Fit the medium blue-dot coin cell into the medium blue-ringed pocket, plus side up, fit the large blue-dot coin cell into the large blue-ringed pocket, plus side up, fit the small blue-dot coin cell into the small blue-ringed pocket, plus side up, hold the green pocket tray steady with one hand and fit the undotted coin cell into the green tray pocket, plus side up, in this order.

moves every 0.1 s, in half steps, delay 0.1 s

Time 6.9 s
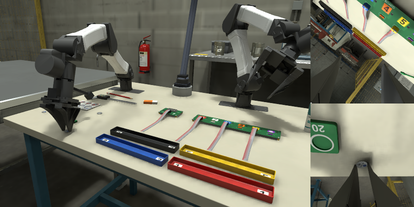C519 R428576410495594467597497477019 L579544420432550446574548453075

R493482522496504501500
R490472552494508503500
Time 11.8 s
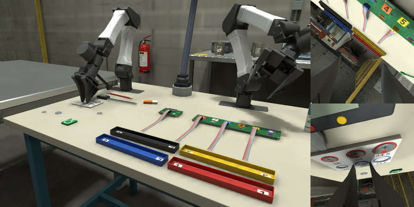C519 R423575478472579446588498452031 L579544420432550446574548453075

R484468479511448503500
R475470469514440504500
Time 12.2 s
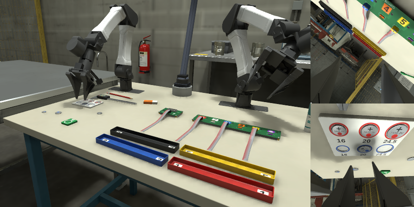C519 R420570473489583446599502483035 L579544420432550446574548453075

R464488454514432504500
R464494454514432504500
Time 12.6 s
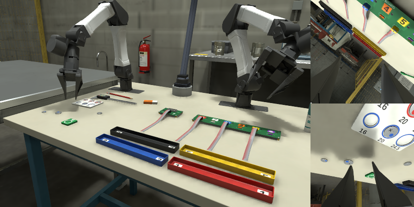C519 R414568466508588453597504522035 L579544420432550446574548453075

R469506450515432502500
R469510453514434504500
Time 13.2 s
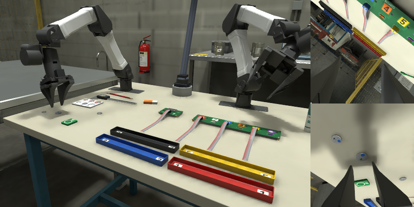C519 R406570453528593477565499576035 L579544420432550446574548453075

R498514489504480502500
hold
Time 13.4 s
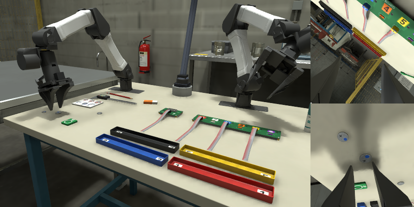C519 R405572450531594484554497584035 L579544420432550446574548453075

hold
hold
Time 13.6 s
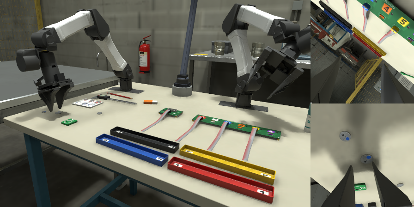C519 R405572450531594485552496585035 L579544420432550446574548453075

R507512507501500499500
R513520512502500496500
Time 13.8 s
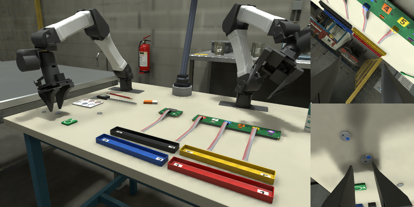C519 R405573450531594485552496585035 L579544420432550446574548453075

R512520511
R508512503
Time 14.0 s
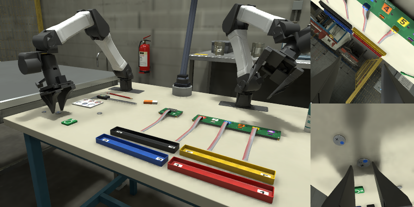C519 R406574451532594486552495585035 L579544420432550446574548453075

R503506500
hold
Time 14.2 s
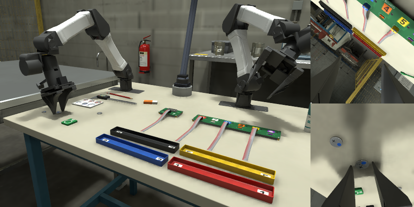C519 R407576452532594486552495585035 L579544420432550446574548453075

hold
R501502499500500500487
hold
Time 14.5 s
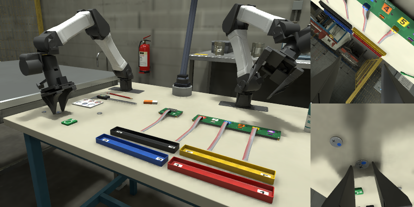C519 R407576452532594486552495585035 L579544420432550446574548453075

hold
hold
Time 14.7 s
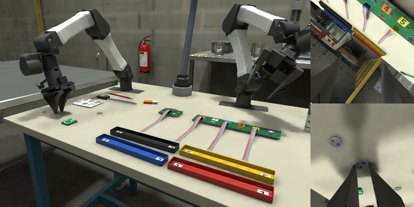C519 R407576452532594486552495585024 L579544420432550446574548453075

R501498499497508500500
R507490502496520498500
R515480508493536498500
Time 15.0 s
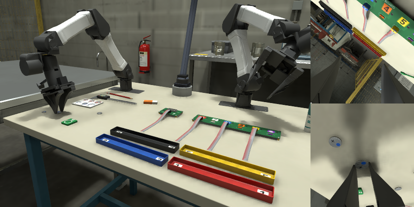C519 R407576452532594485553495585024 L579544420432550446574548453075

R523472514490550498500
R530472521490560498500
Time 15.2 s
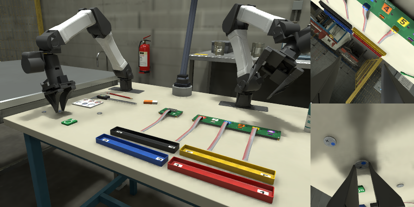C519 R408575452531593482559496581024 L579544420432550446574548453075

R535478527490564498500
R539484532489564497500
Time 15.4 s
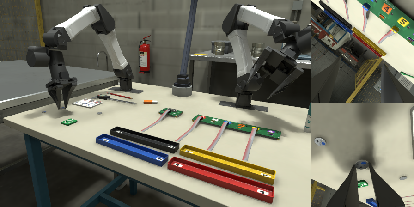C519 R411571454526592472575498566024 L579544420432550446574548453075

R541488533489564497500
R539494535489564497500
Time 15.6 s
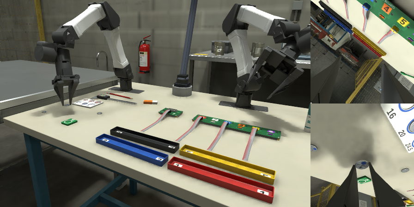C519 R414570457520591464588500548024 L579544420432550446574548453075

R541498533490566498500
R542502535490564498500
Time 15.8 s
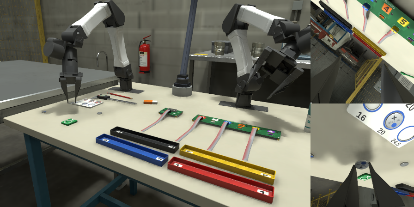C519 R418569460513589457596500529024 L579544420432550446574548453075

R540506536490564498500
R539510535490562498500
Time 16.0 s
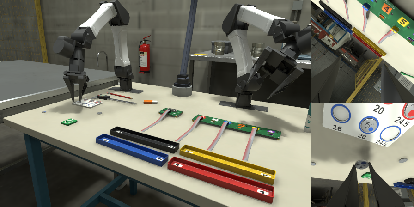C519 R421569463506588453599501513024 L579544420432550446574548453075

R535512530490556498500
R528512523490546498500
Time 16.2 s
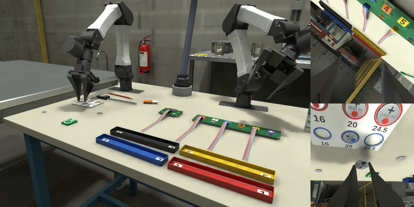C519 R426570467494586449599500488024 L579544420432550446574548453075

R520514517493536498500
R511514512497524500500
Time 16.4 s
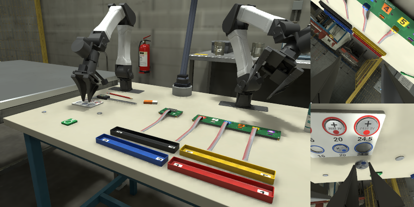C519 R428571469486584448596498472024 L579544420432550446574548453075

R507510510
R504506507
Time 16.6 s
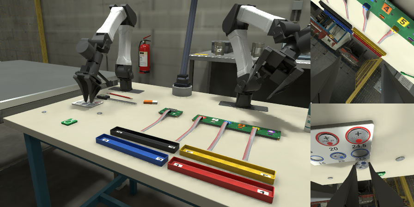C519 R430572470483584448594498465024 L579544420432550446574548453075

R501502504
hold
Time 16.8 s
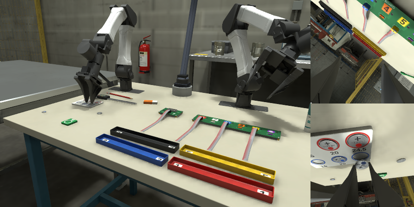C519 R430573471481584449593498462024 L579544420432550446574548453075

hold
R503508506499502501496
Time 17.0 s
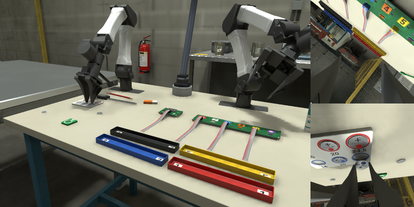C519 R430573471481584449593498462024 L579544420432550446574548453075

R505514512499502501509
R505512512
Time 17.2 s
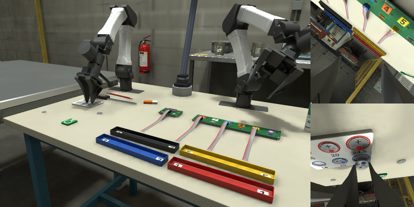C519 R430574472481584449593498462024 L579544420432550446574548453075

R504504507
R503502506
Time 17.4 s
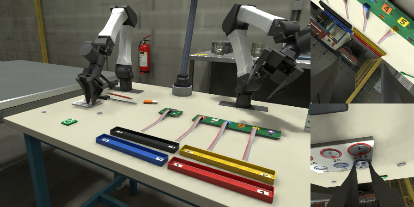C519 R431575473481583449592498462024 L579544420432550446574548453075

R502502509
hold
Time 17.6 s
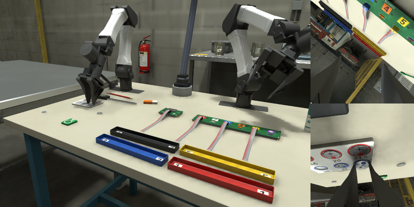C519 R431575473480583448592498462024 L579544420432550446574548453075

hold
hold
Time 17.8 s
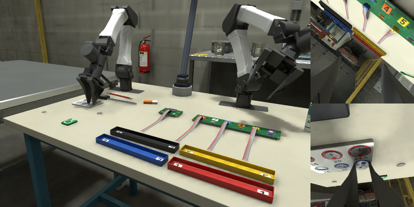C519 R431575474480583448592498462024 L579544420432550446574548453075

R500502503501500499510
R500502503501500499507
hold
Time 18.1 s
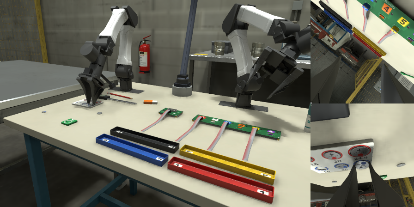C519 R431575474480583448592498462024 L579544420432550446574548453075

hold
R503502503
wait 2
R490486495506484500500
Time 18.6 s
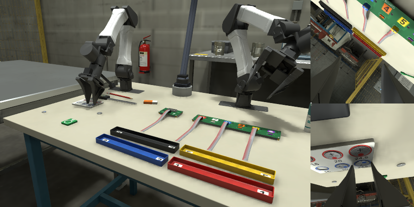C519 R431575474480583448592498462031 L579544420432550446574548453075

R477470489508466500500
R453464478513448502500
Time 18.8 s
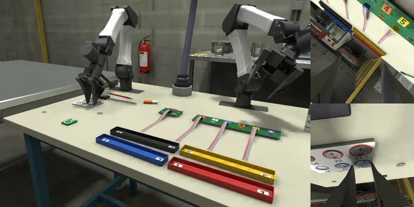C519 R431575474481583448593498462031 L579544420432550446574548453075

R433470474514438501500
R421478469515434502500
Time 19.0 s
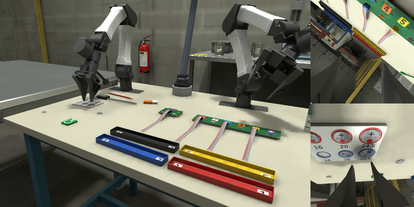C519 R427571472489586449598500479031 L579544420432550446574548453075

R417488467515432502500
R417494464515432502500
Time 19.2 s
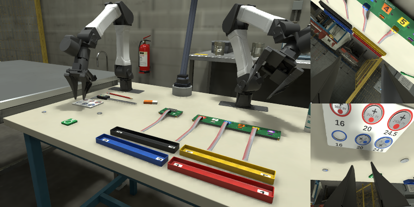C519 R422569469497587452600501495031 L579544420432550446574548453075

R418498463515432502500
R420504462515432502500
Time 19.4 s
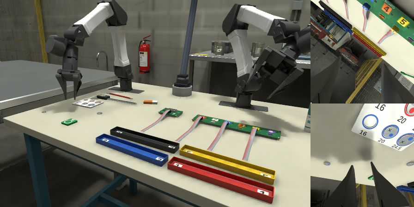C519 R412568465509591458597501523031 L579544420432550446574548453075

R423510462514434501500
R431518465514438501500
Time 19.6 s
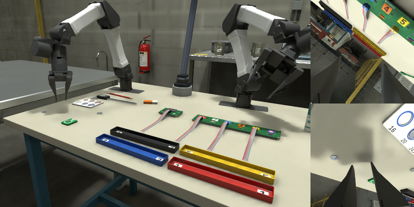C519 R404568461516593466590501544031 L579544420432550446574548453075

R441522467513446502500
R458526474511456501500
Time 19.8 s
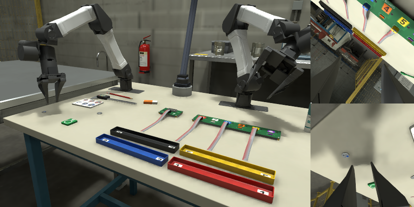C519 R397569458522594474579499561031 L579544420432550446574548453075

R474524477508466500500
R487518488
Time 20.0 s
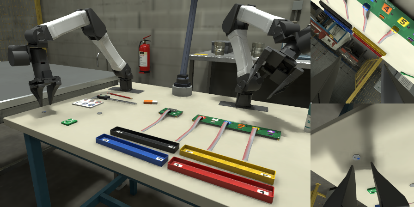C519 R393571455525595481568496573031 L579544420432550446574548453075

R495510494501492501500
hold
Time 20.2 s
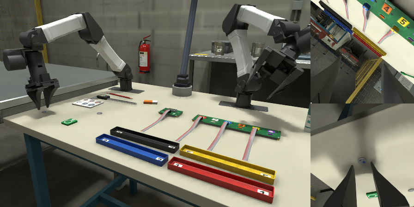C519 R392573454527595485563495577031 L579544420432550446574548453075

R499502499
hold
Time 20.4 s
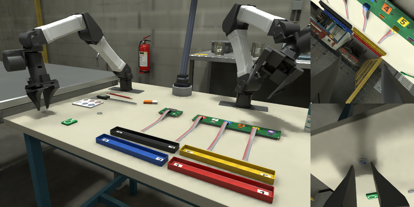C519 R391573454526595485562495578031 L579544420432550446574548453075

hold
R503510500
R506518500
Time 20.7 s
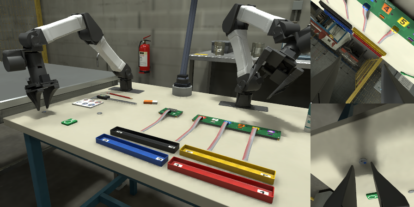C519 R391573454526595485562495578031 L579544420432550446574548453075

R506518500
R503512500499500501500
